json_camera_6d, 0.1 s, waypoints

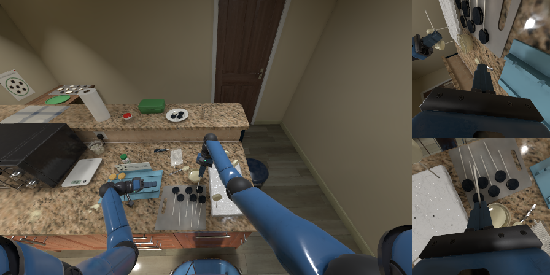R -31 219 819, -24 93 28, -96 -26 3, 3. L -308 276 814, 74 9 66, -62 47 63, 0. Base. Camera 1775, 0 -72 -69
{"right": {"position": [-0.031, 0.219, 0.819], "rotation": [-0.106, 0.263, -0.959, -0.964, -0.264, 0.034], "gripper": 0.003}, "left": {"position": [-0.308, 0.276, 0.814], "rotation": [0.256, 0.876, -0.410, -0.619, 0.474, 0.627], "gripper": 0.000}, "base": [0.000, 0.000, 0.000]}

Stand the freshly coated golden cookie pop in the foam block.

{"right": {"position": [-0.016, 0.216, 0.821], "rotation": [-0.279, 0.388, -0.878, -0.958, -0.178, 0.226], "gripper": 0.006}, "left": {"position": [-0.376, 0.285, 0.821], "rotation": [0.200, 0.913, -0.355, -0.819, 0.355, 0.451], "gripper": 0.000}, "base": [0.000, -0.001, 0.000]}
